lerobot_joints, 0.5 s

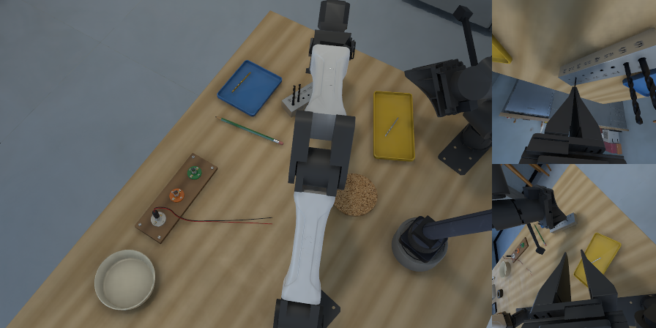R joints 74 -59 142 69 127 -97, 225 -221 171, 68 20 -70, -16 -90 -41, 24. L joints 54 48 57 41 89 -2, 395 -160 54, 32 -47 -82, 83 55 1, 1. Camera -19 452 1018, 35 -30 -89, -70 -71 -4
{"right_j1.pos": 74.3, "right_j2.pos": -59.3, "right_j3.pos": 142.0, "right_j4.pos": 69.0, "right_j5.pos": 126.9, "right_j6.pos": -96.7, "right_grip.pos": 32, "left_j1.pos": 53.8, "left_j2.pos": 47.6, "left_j3.pos": 56.8, "left_j4.pos": 41.2, "left_j5.pos": 88.7, "left_j6.pos": -2.4, "left_grip.pos": 2}

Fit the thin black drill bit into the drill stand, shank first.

{"right_j1.pos": 74.3, "right_j2.pos": -59.3, "right_j3.pos": 142.0, "right_j4.pos": 69.0, "right_j5.pos": 126.9, "right_j6.pos": -96.7, "right_grip.pos": 32, "left_j1.pos": 53.8, "left_j2.pos": 47.7, "left_j3.pos": 59.5, "left_j4.pos": 38.3, "left_j5.pos": 88.7, "left_j6.pos": -2.4, "left_grip.pos": 0}
